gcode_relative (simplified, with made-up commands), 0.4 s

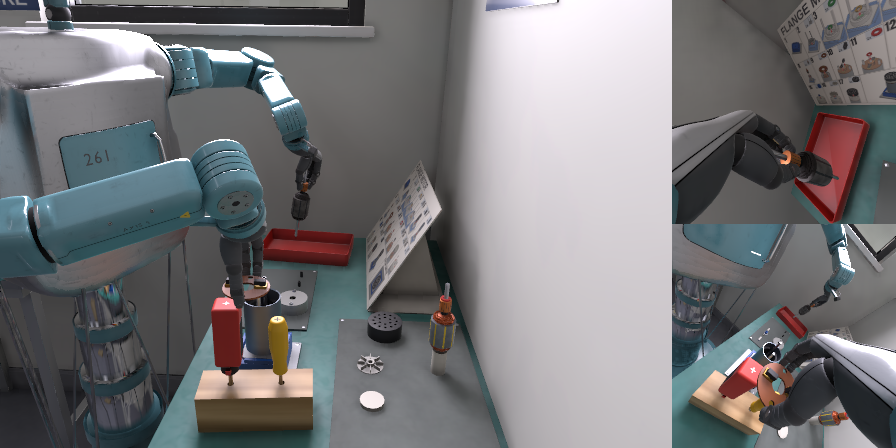R 442 -75 267, -1 1 -100, -39 92 1, 65, tips 15 7 124, 23 87 126, 6 88 126. L 219 484 232, -26 1 -96, -11 -99 2, 12, tips 16 -33 124, 25 -61 126, 5 -58 125. Base. Camera 832 -574 619, -40 83 -38, 90 44 1

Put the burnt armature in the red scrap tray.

T1 G91 G1 X0.0 Y0.0 Z0.0 A0.0 B0.0 C0.0 S50.3
T1 M100 (thumb) 0.0 1.2 0.0
T1 M100 (middle) -0.1 -0.6 -0.8
T2 G91 G1 X-53.8 Y56.0 Z-22.8 A1.2 B5.5 C4.0 S0.0
